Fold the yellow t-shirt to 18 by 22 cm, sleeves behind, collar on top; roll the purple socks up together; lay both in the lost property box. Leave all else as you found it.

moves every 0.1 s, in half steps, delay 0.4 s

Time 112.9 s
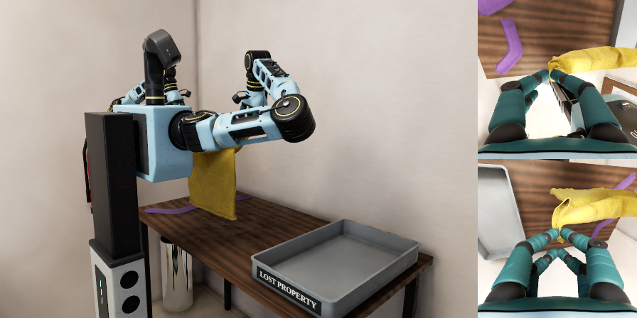C511 R511527528494596529435474572000t518496631i519511632m481506632r481495632e533514449 L437527602527596489559474423000t519497629i519482631m481460631r481537631e363518630

R497506498 L498504499
R497518498e497512498 L499518497e497516498
R499536497e498532499 L499536497e497534498
R499552497e499548497 L497552498e495550497
R499556497e499550497 L498554499e495552497
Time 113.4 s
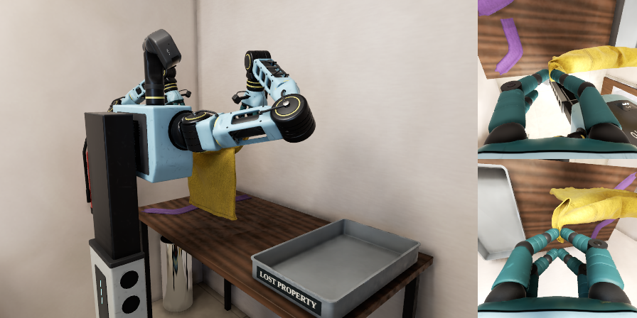C511 R511527528494596529435474572000t518496631i519511632m481506632r481495632e533514449 L437528603527596489559474423000t519497629i519482631m481460631r481537631e363518630

R498552499e499546497 L498552499e497548498
R497544498e500542500 L499544497e498544499
R498534496e502540505 L497534498e503540502
R499520497e502528508 L498520499e507530504
hold
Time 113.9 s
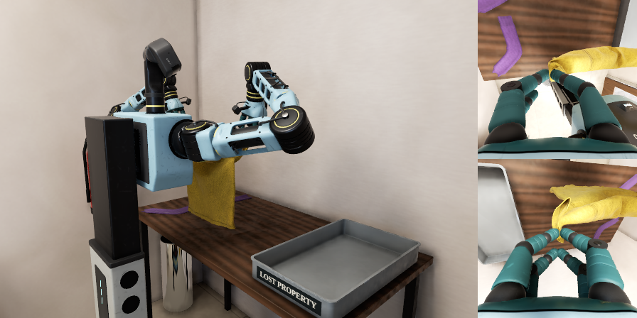C511 R511537528494596529435474572000t518496631i519511632m481506632r481495632e532521448 L437537603527596489559474423000t519497629i519482631m481460631r481537631e362525629

L499500497
hold
hold
hold
L498500499
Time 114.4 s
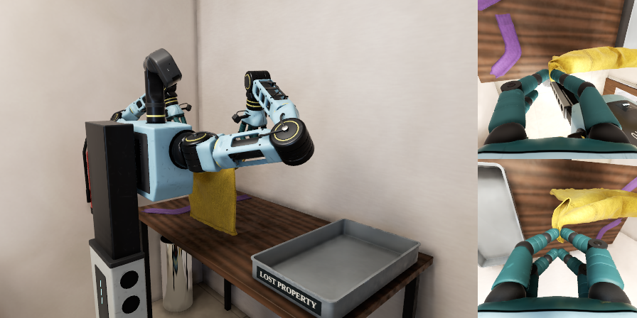C511 R511542528494596529435474572000t518496631i519511632m481506632r481495632e532529449 L437543603527596489559474423000t519497629i519482631m481460631r481537631e363533630

L500502500
R504506505 L504508505
R511516509 L511518509501500498500
R521528516501500498500 L521530516502500497500
R529538521503500495500 L528540523503500495500
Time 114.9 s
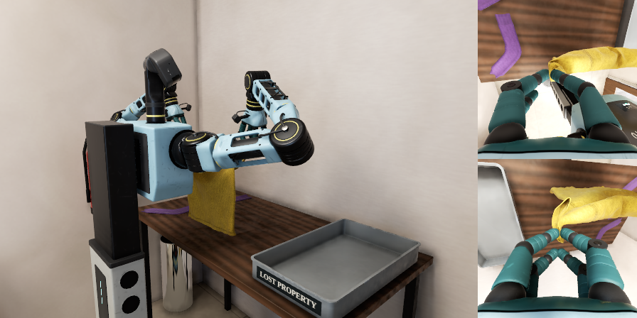C511 R511542528494596529435474572000t518496631i519511632m481506632r481495632e532529449 L437542602527596489559474423000t519497629i519482631m481460631r481537631e363533630

R534542526504500493500 L534544526506500494500
R535544527504498493500 L534546529506498494500
R535544527507500492500 L534546529507498492500
R535544527508500491500 L534546529508500491500
R535542527509500489500 L535546527510500487500
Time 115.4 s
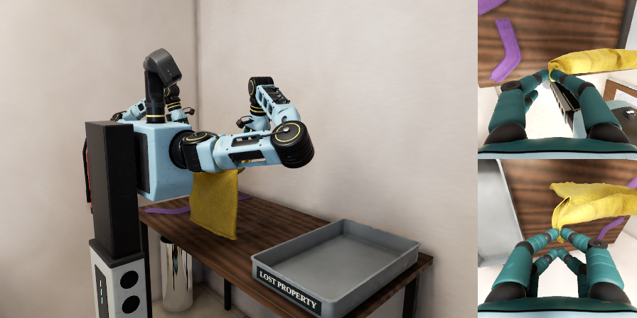C511 R515547531495595530435475571000t518496631i519511632m481506632r481495632e533530449 L441548606528595490559474423000t519497629i519482631m481460631r481537631e362534629

R534540529510500487500 L534546526510500487500
R534542529510500487500 L534546529510500487500
R535542527511500488500 L534546529509500489500
R535542527510500490500 L536546530510500490500
R535540527509500489500 L536544530511498488500
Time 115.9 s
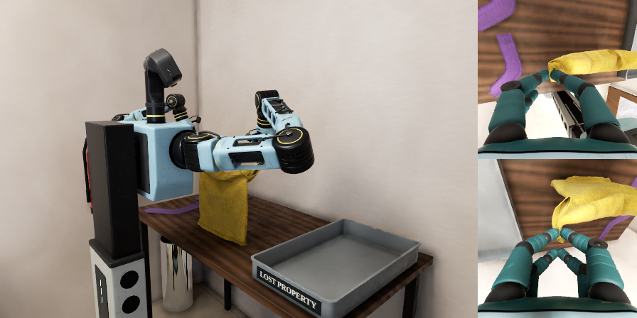C511 R524557538500594534433475570000t518496631i519511632m481506632r481495632e534534449 L449559613534594494557475422000t519497629i519482631m481460631r481537631e361536629

R534540529509500489500 L537544528510498487500
R534540529510500487500 L536544530510500487500
R535542527510500487500 L536546530509500489500
R535542527509500489500 L536546530510500487500
R535542527509500489500e502510505 L537544528510500487500
